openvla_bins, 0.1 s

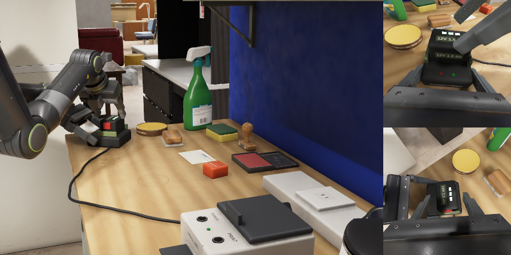R -237 -42 1313, 15 59 79, 97 6 -24, 68. L -273 24 1359, 82 57 -4, -24 27 -93, 100. Camera 1264, -1 -96 -27

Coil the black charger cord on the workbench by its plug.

133 124 116 131 136 137 157 128 128 128 128 128 128 197
